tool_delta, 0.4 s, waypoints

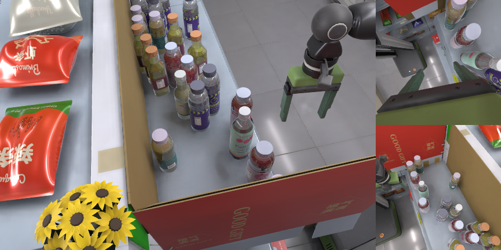R 256 605 439, 0 99 -14, -100 0 -5, 90. Camera 809, -7 82 57, 100 9 0

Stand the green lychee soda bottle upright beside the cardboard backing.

R495517482492529531486
